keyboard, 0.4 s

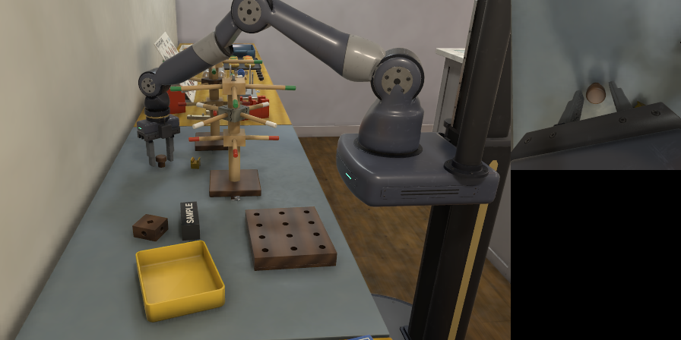R -267 500 1202, 0 100 0, 75 0 67, 48. Base. Camera 1323, 0 40 91, 100 -1 0

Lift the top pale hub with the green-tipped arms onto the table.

> d1 r50 e2
